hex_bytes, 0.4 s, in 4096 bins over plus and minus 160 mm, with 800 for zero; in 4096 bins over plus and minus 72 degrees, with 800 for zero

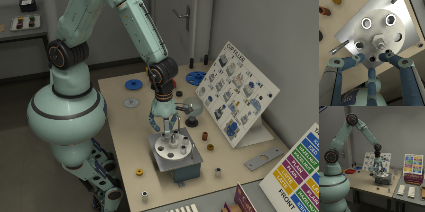R 7 766 825, 1 100 0, -78 1 -63, 35, tips 0 -25 146, 22 13 147, -22 13 147. Base. Camera 1727, -1 62 78, 100 2 0

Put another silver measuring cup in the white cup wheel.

A5F6B44B37FF7FE89FC09800800800800800800800800800800800800
